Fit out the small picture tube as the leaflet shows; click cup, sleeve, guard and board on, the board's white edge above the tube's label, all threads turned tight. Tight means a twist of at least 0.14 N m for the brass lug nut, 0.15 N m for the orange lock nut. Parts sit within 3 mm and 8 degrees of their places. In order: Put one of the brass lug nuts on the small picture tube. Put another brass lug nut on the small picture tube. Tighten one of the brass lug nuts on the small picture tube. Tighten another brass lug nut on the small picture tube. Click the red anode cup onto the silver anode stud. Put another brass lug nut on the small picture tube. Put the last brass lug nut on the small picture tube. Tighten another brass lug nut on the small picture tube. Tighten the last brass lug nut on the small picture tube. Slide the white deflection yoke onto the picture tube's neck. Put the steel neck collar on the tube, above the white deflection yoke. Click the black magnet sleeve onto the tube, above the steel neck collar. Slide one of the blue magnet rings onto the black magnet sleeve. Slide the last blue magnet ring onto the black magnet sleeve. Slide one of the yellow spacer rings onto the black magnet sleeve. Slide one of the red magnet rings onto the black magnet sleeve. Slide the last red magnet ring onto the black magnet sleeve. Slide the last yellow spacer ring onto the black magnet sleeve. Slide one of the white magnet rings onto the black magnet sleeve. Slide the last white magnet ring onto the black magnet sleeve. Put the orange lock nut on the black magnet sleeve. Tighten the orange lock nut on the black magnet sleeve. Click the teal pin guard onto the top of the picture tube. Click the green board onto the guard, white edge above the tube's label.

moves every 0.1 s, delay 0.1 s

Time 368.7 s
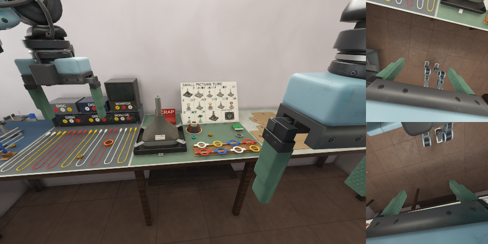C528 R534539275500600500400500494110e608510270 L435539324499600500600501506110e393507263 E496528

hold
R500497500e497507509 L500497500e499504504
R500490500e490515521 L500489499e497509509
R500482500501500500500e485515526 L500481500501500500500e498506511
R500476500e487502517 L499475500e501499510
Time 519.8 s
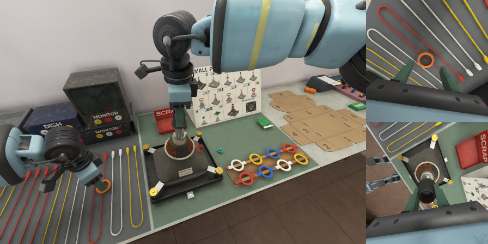C544 R495574323500600500491500600035e565513292 L423627302499600500426500567066e363549258 E500544

R500521500
R500514500
R500509500
hold
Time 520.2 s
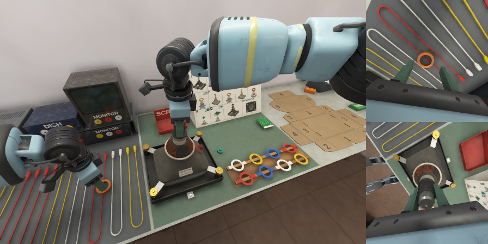C544 R495584323500600500491500600035e565517293 L423627302499600500426500567066e363549258 E500544

hold
R500503501
L500500501
hold
R500501501
R500499501
R500498501
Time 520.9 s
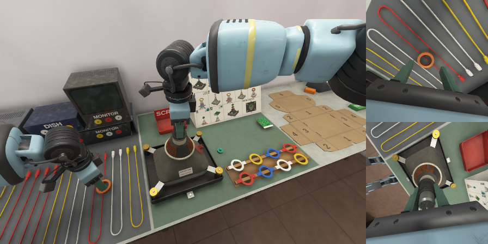C544 R495584323500600501491499600035e565517293 L423627302499600500426500567066e363549258 E500544

hold
hold
R500499501500500500517
R500500500
hold
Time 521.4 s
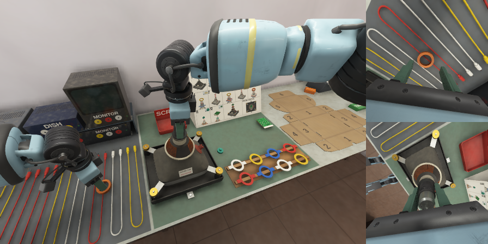C544 R495584323500600501491499600046e565517293 L423627302499600500426500567066e363549258 E500544

hold
hold
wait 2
R500483500
R500465500
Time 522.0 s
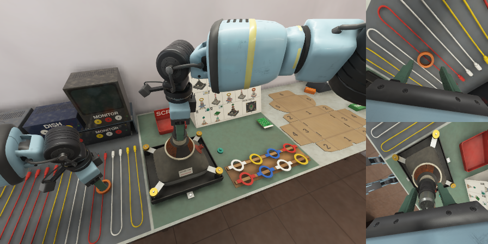C544 R495584323501600500491500600052e565517293 L423627302499600500426500567066e363549258 E500544

R500456500500499500500
R504457499499496500512
R524464498500491500500
R546476497500486500500e543489489 L500500500
